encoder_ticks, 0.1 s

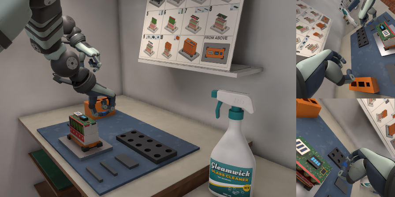R joints 136 8 59 113 57 6 9, 491 -16 119, 4 1 -100, 100 7 4, 2, tips 15 28 90, 16 49 91, 5 37 54, -8 35 47. L joints 141 40 39 83 34 -45 -82, 562 232 209, 0 -1 -100, -59 81 0, 12, tips 14 -22 90, 14 -57 91, 6 -37 62, -8 -34 56. Torso joints 710. Base. Camera 192 -672 378, 55 79 -28, 81 -58 -2
3594,2139,2715,3332,2695,2117,2146,2,15,28,90,16,49,91,5,37,54,-8,35,47,3657,2499,2497,2989,2433,1541,1116,12,14,-22,90,14,-57,91,6,-37,62,-8,-34,56,710,0,0,2048

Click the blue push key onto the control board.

3615,2091,2761,3371,2744,2099,2255,0,16,33,88,17,44,89,5,37,54,-8,35,47,3656,2497,2497,2987,2433,1541,1116,12,14,-21,91,14,-57,91,6,-37,62,-8,-33,56,710,0,0,2048
